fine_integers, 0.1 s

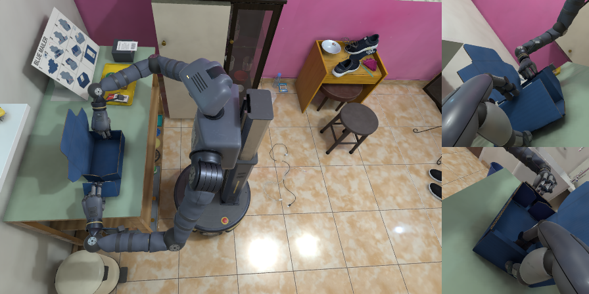R 544 -95 49, 1 9 -100, -12 99 9, 4, tips 16 36 124, 22 55 124, 7 55 123, -10 44 56, -22 41 50. L 522 199 48, 16 -77 -61, -12 60 -79, 63, tips 15 -8 124, 24 -86 125, 6 -86 125, -10 -40 66, -21 -40 59. Base. Camera 88 562 1184, -8 -47 -88, -100 1 8
54389,-9507,4873,-1810,31214,1464,414,1556,3581,12382,2237,5509,12404,669,5483,12335,-1035,4385,5580,-2173,4137,5035,52226,19882,4753,-2776,27262,-13355,6314,1490,-781,12444,2388,-8590,12514,625,-8599,12513,-983,-4001,6582,-2143,-3958,5937,0,0,0

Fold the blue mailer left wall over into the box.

54366,-9528,4060,-1721,31401,1573,0,1772,5979,11383,2124,4611,12012,589,4722,11950,-1027,4258,5576,-2126,4144,5049,52228,20246,4116,-2623,26908,-14064,5167,1539,-2070,12344,2341,-8053,12523,626,-8030,12466,-985,-4059,6482,-2134,-3956,5838,-1,0,1
